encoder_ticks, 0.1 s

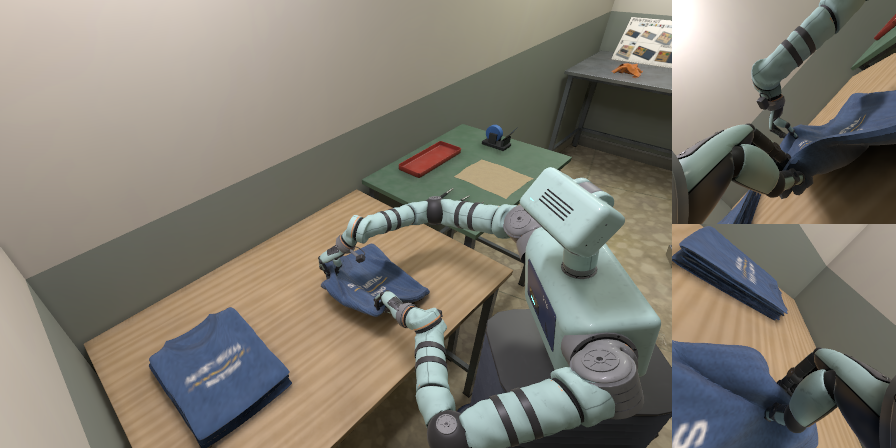R joints 64 56 -41 85 73 -76 55, 664 -270 92, 6 0 -100, 100 8 6, 6, tips 10 19 104, 18 36 103, 3 38 105. L joints 80 34 -77 112 20 -57 93, 498 -118 107, 38 -40 -83, -57 61 -56, 1, tips 17 -28 105, 18 -43 106, 3 -40 105. Torso joints 189. Base. Camera 519 679 1027, 9 -79 -61, -100 -6 -7
2774,2687,1585,3015,2878,1181,2674,6,10,19,104,18,36,103,3,38,105,2962,2437,1169,3319,2277,1404,3102,1,17,-28,105,18,-43,106,3,-40,105,189,0,0,2048

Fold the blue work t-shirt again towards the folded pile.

2765,2756,1617,3092,2903,1163,2707,0,16,54,90,14,18,92,5,28,99,3018,2434,1183,3346,2329,1395,3095,0,17,-62,87,15,-18,92,5,-29,98,188,0,0,2048
